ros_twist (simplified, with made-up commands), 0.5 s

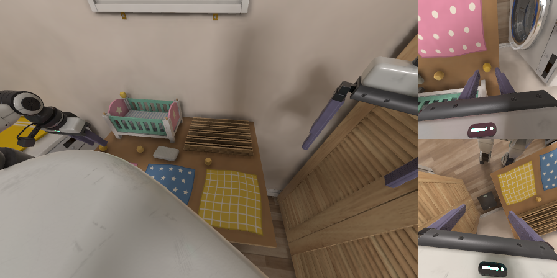R 431 -61 253, 0 1 -100, 0 100 1, 128. L 158 674 42, 29 18 -94, -53 85 -1, 46. Base. Head 38 45. Camera 134 50 476, 55 43 -71, 62 -79 0

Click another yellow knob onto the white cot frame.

right_twist: {linear: {x: 0.000, y: 0.000, z: 0.000}, angular: {x: 0.00, y: 0.00, z: 0.00}}
right_gripper: {position: 0.128}
left_twist: {linear: {x: 0.008, y: 0.004, z: -0.064}, angular: {x: 0.00, y: 0.00, z: 0.00}}
left_gripper: {position: 0.046}
cmd_vel: {linear: {x: 0.000, y: 0.000}, angular: {z: 0.000}}
head: {pan: 0.00, tilt: 0.00}
